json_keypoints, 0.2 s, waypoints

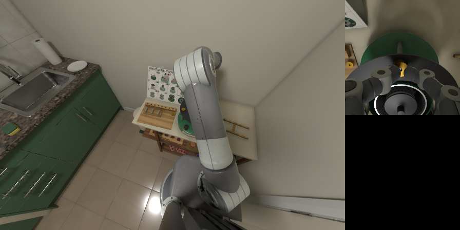R 639 87 1053, -1 -3 -100, -20 -98 3, 4, tips 0 -15 173, 30 95 176, 0 12 176, -30 105 172. Base. Camera 7 172 1708, 53 12 -84, 23 -97 0
{"arm": {"points": [639.5, 90.1, 1173.0, 641.1, 98.6, 1052.8, 636.5, 75.5, 1053.4], "thumb": [0.0, -15.0, 172.9], "index": [30.3, 95.4, 176.1], "middle": [0.0, 12.0, 175.6], "ring": [-30.3, 104.8, 172.1]}, "base": [0.0, 0.0, 0.000]}

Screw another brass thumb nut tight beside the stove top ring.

{"arm": {"points": [639.7, 91.6, 1169.9, 643.3, 109.6, 1049.3, 634.1, 66.9, 1050.6], "thumb": [0.0, -32.5, 175.0], "index": [30.3, 115.2, 164.4], "middle": [0.0, 27.0, 176.1], "ring": [-30.3, 116.2, 163.8]}}
